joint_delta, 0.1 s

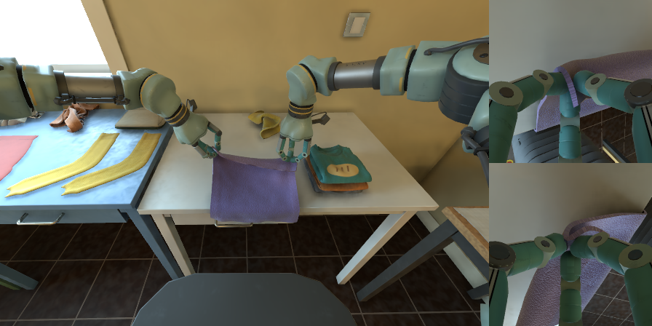R joints 115 21 -123 79 -87 87 32, 575 -143 916, 0 0 -100, -98 17 0, 3, tips 0 -12 145, 7 4 144, -7 4 144. L joints 115 33 -119 94 -78 52 -24, 588 93 936, 25 -44 -87, 43 -75 50, 3, tips 0 11 145, 7 -5 145, -8 -5 145. Torso joints 262. Base. Head 0 41. Camera 111 0 1305, 75 0 -66, 0 -100 0

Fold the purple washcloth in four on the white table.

R488493499480499496492497t500510495i489494494m510494494 L493491489482514487487497t500495498i493504496m508505495 B500500500 E500500
